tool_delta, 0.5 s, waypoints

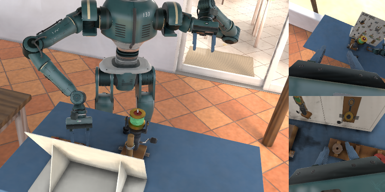R -204 942 982, 11 83 -55, -98 0 -19, 52. L 306 535 1205, -4 70 -71, -100 1 7, 68. Base. Camera 970, 5 56 83, 100 -9 0

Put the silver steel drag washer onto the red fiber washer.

R500500500500500500448 L500500500 B500500500
